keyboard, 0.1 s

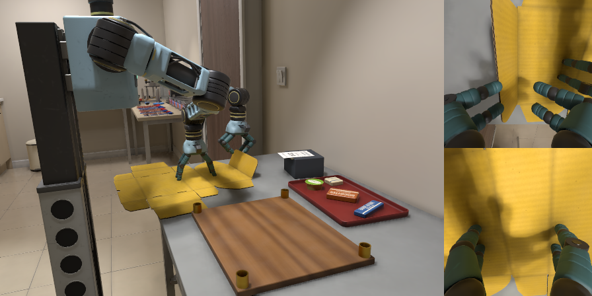R -112 387 1191, 0 100 0, -96 0 -29, 112, tips 19 -66 131, 19 66 131, -19 65 132, -19 -66 131. L 45 337 1271, -6 100 -3, -92 -7 -39, 41, tips 19 28 112, 19 -29 113, -19 -29 113, -19 28 113. Base. Camera 401, -1 24 97, 100 4 0

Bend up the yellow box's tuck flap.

R> x11 thumb 0 -2 1 L> d10 f2 w3
